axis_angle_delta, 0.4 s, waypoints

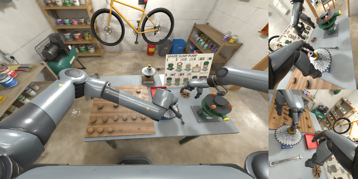R 505 -358 207, 0 -1 -100, 61 80 -1, 50, tips 16 1 124, 28 91 125, 6 44 75, -13 40 66. L 417 -208 183, 0 0 -100, -69 73 0, 53, tips 17 -1 124, 28 -98 124, 6 -44 75, -13 -40 67. Base. Head 0 50. Camera 128 -1 705, 64 0 -77, 0 -100 0

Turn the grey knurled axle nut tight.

right position: -0.1 0.1 0.1; rotation: -0.60 -0.80 0.00 0.1; gripper: 5.0; thumb: 0.0 0.1 0.0; index: 0.0 0.0 0.0; middle: 0.0 0.0 0.0; ring: 0.0 0.0 0.0
left position: -0.4 1.4 -0.1; rotation: 0.75 0.26 -0.61 0.2; gripper: 4.7; thumb: 0.0 0.0 0.0; index: -0.1 1.2 0.1; middle: 0.0 0.0 0.0; ring: 0.0 0.0 0.0
base: 0.0 0.0 0.0
head: -0.1 0.0
